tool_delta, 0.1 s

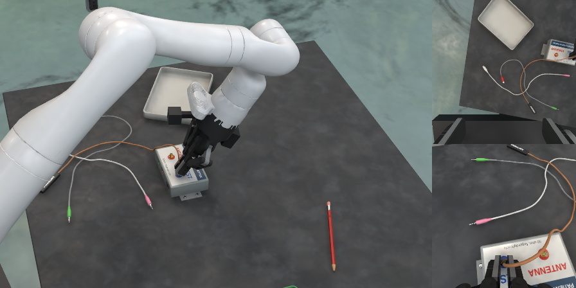R -24 991 1037, -49 87 -7, -15 0 99, 8. L -230 723 1221, 0 100 0, 51 0 -86, 85. Camera 1903, 3 67 74, 100 -4 0

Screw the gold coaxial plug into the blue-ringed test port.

R500498501487500523497 L500500500
